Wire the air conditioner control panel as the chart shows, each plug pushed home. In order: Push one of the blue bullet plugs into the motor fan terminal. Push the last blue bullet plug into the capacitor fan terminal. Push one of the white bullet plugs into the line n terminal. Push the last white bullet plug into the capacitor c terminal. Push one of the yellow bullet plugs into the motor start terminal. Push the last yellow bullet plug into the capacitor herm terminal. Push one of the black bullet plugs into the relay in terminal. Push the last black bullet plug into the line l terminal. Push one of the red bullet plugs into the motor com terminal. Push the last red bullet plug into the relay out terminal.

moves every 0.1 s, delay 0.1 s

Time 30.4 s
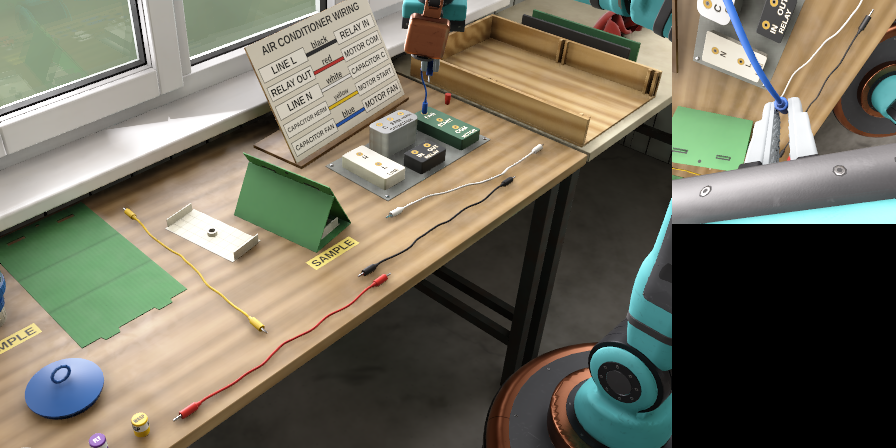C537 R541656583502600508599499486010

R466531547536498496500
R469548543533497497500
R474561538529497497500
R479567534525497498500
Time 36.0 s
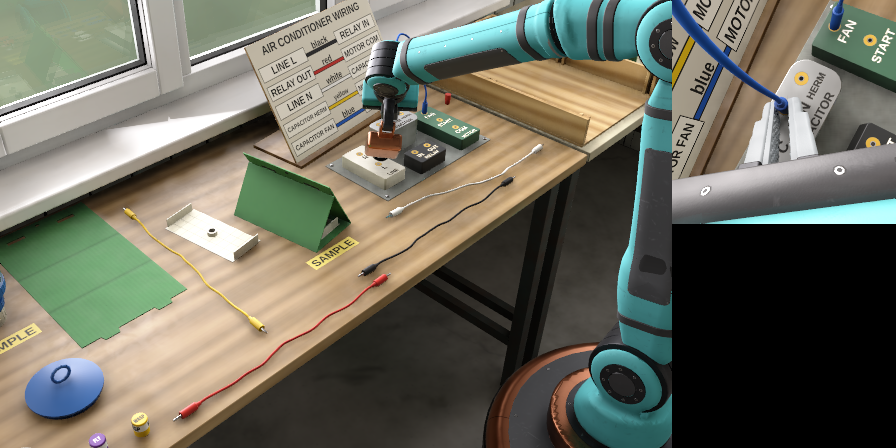C537 R529703616506577563600500490011

hold
R501499499
hold
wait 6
R501499499500500500511
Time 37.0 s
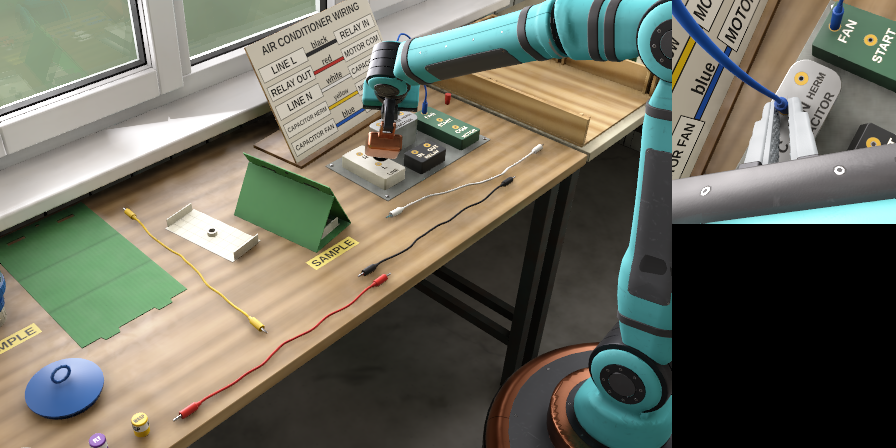C537 R529703616506577563600501490011

hold
hold
R500493495
R499485487
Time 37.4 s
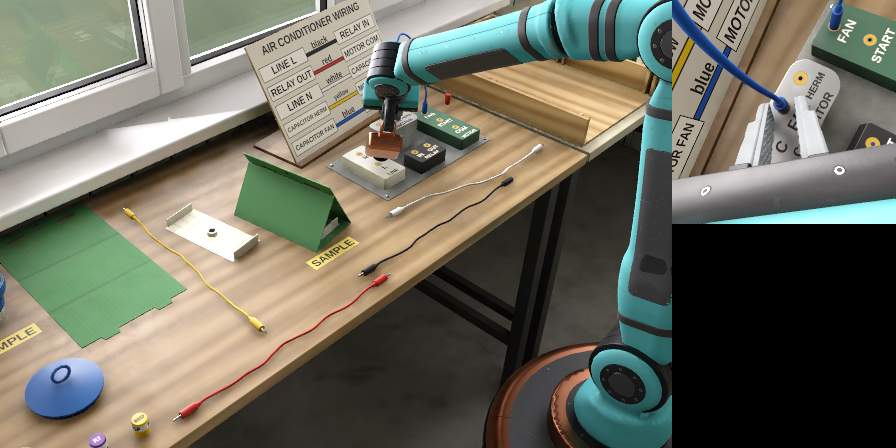C537 R529703616506577563600501490022

R498472474498502500500
R497459461495504500500
R496450451490506501500
R496445445485509502505
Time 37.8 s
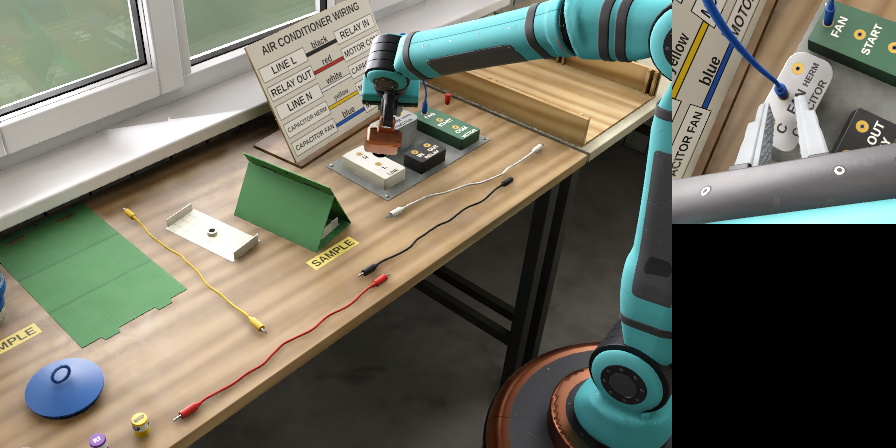C537 R529696610507578562599500489022

R497447442479513504500
R499452441473516506500
R502466442469518509500
R507484442466519512500
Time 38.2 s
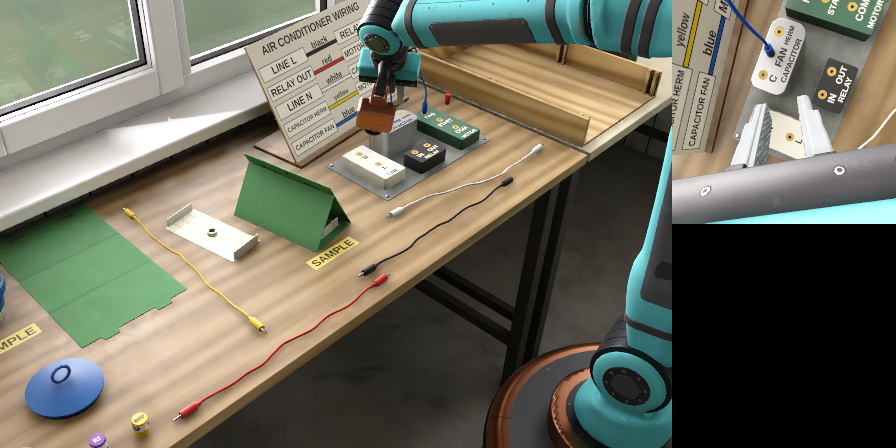C537 R528680592510589545597501476027

R511505445465520514500
R513523448465520515500
R513538452467519517500
R512549455468518518500
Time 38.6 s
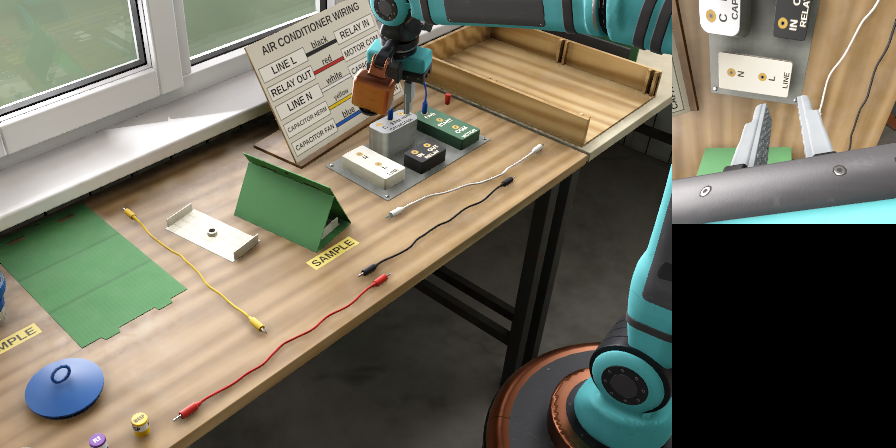C537 R531681573501600504589501454027

R510555459471517518500
R507559462475516518500
R503555469480514515500
R500547476485511512500
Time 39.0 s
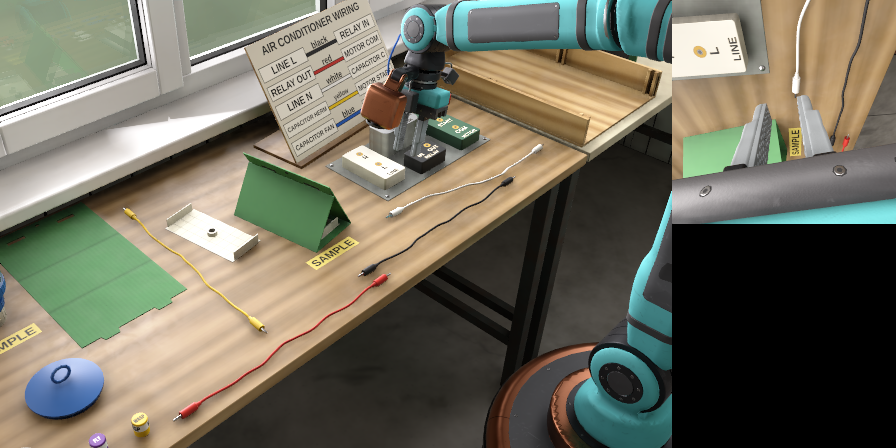C537 R534698560480595475579500439027

R498533485491507508500
R499519491
hold
hold
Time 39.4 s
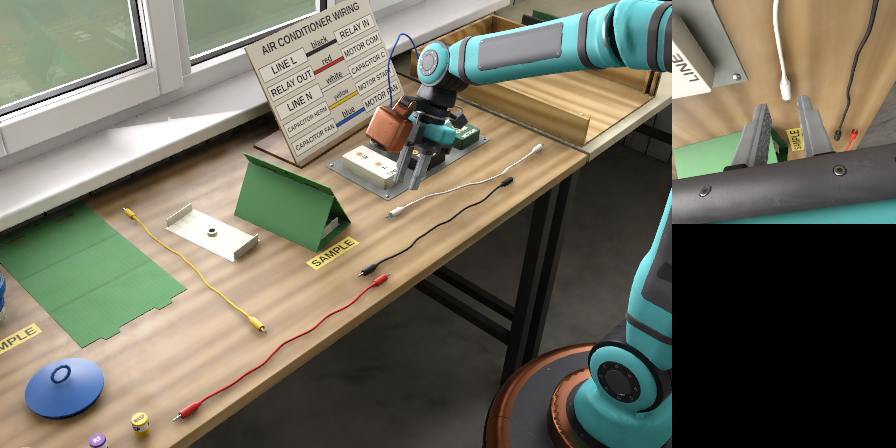C537 R533708556470590467574500433027

hold
R500499499499500501505
R497500497496503504500
R495501494492507508500
